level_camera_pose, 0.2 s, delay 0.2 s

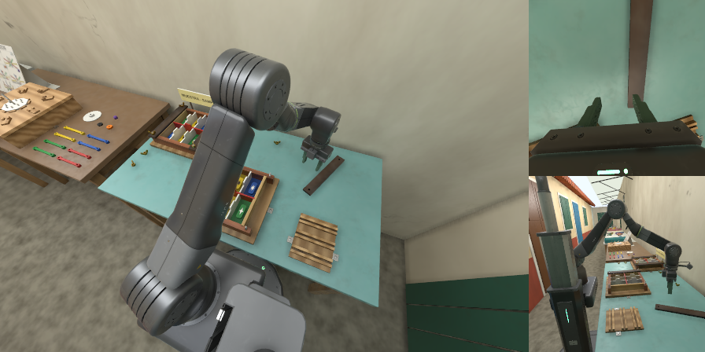R 200 608 469, -1 100 0, 75 0 -66, 56. Base. Head -68 56. Camera 710, 0 83 56, 100 0 0
R550652367499600500575500434056 B500500500 E500500

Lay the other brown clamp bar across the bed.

R571662370499600500571500430056
